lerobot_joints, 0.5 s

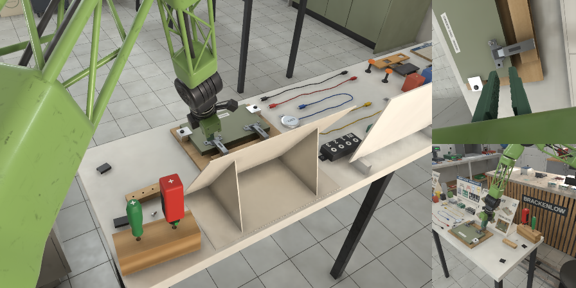R joints 8 61 98 -55 2 103, 973 -128 83, 34 -7 -94, -78 -57 -25, 18. Torso joints 867. Base. Camera 154 -231 776, 75 7 -66, 13 -99 3
{"j1.pos": 7.6, "j2.pos": 61.0, "j3.pos": 97.6, "j4.pos": -55.4, "j5.pos": 1.6, "j6.pos": 103.4, "grip.pos": 17, "t1.pos": 866.6, "forward.pos": 0.0, "left.pos": 0.0, "turn_left.pos": 0.0}

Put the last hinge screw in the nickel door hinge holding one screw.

{"j1.pos": 6.6, "j2.pos": 59.5, "j3.pos": 103.8, "j4.pos": -31.5, "j5.pos": 0.3, "j6.pos": 113.6, "grip.pos": 17, "t1.pos": 866.6, "forward.pos": -0.1, "left.pos": 0.1, "turn_left.pos": 0.0}
